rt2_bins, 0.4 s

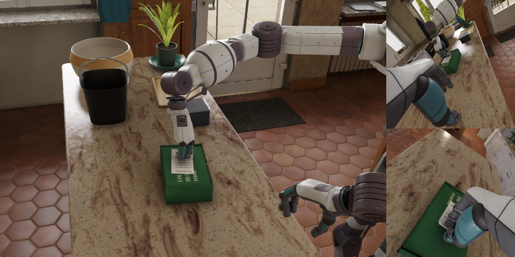R 816 -190 99, -3 -20 -98, 15 97 -20, 8, tips 20 37 154, 30 66 155, 6 65 153. L 637 285 197, 6 -15 -99, -37 92 -16, 60, tips 21 -18 153, 30 -98 155, 6 -98 154. Base. Camera 1142 888 938, -26 -80 -55, -96 29 3

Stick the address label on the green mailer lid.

0 128 128 126 127 128 128 221 129 126 128 128 137 127 128 138 129 128 128 128 128 128 128 126 128 128 128 128 128 128 128 128 128 128 128 128
